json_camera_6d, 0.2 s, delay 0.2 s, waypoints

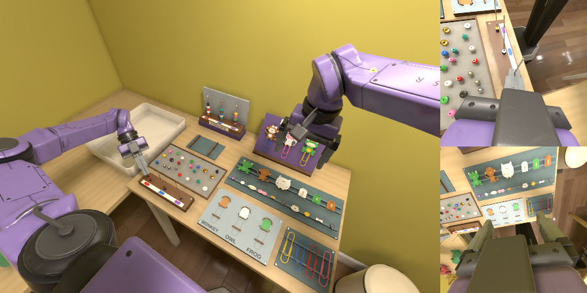R 198 18 481, 0 68 74, 85 39 -36, 94. L -277 93 714, 40 91 13, -82 42 -39, 1. Base. Camera 653, 0 -68 -74
{"right": {"position": [0.198, 0.018, 0.481], "rotation": [0.530, -0.625, 0.573, 0.848, 0.391, -0.358], "gripper": 0.094}, "left": {"position": [-0.277, 0.093, 0.714], "rotation": [0.406, -0.050, -0.912, -0.822, 0.417, -0.389], "gripper": 0.001}, "base": [0.000, 0.000, 0.000]}

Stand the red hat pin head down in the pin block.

{"right": {"position": [0.198, 0.017, 0.481], "rotation": [0.530, -0.625, 0.573, 0.848, 0.391, -0.358], "gripper": 0.094}, "left": {"position": [-0.277, 0.102, 0.725], "rotation": [0.406, -0.050, -0.912, -0.821, 0.417, -0.389], "gripper": 0.000}, "base": [0.000, 0.000, 0.000]}
